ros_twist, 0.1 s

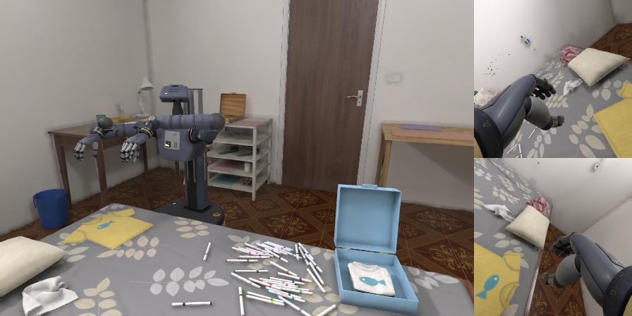R 600 -160 368, 24 -1 -97, 97 0 24, 51, tips 15 14 124, 21 80 125, 4 80 125, -12 81 122, -27 83 109. L 599 159 407, 31 1 -95, -95 0 -31, 52, tips 15 -13 124, 21 -80 126, 4 -80 125, -13 -81 122, -28 -83 110. Base. Camera 1509 1232 791, -84 -46 -28, -48 88 0

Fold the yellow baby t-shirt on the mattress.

right_twist: {linear: {x: 0.021, y: 0.002, z: -0.038}, angular: {x: 0.00, y: 0.00, z: 0.00}}
right_gripper: {position: 0.051}
right_thumb: {thumb_x: 0.000, thumb_y: 0.000, thumb_z: 0.000}
right_index: {index_x: 0.000, index_y: 0.000, index_z: 0.000}
right_middle: {middle_x: 0.000, middle_y: 0.000, middle_z: 0.000}
right_ring: {ring_x: 0.000, ring_y: 0.000, ring_z: 0.000}
right_little: {little_x: 0.000, little_y: 0.000, little_z: 0.000}
left_twist: {linear: {x: 0.017, y: -0.007, z: -0.049}, angular: {x: 0.00, y: 0.00, z: 0.00}}
left_gripper: {position: 0.052}
left_thumb: {thumb_x: 0.000, thumb_y: 0.000, thumb_z: 0.000}
left_index: {index_x: 0.000, index_y: 0.000, index_z: 0.000}
left_middle: {middle_x: 0.000, middle_y: 0.000, middle_z: 0.000}
left_ring: {ring_x: 0.000, ring_y: 0.000, ring_z: 0.000}
left_little: {little_x: 0.000, little_y: 0.000, little_z: 0.000}
cmd_vel: {linear: {x: 0.000, y: 0.000}, angular: {z: 0.00}}
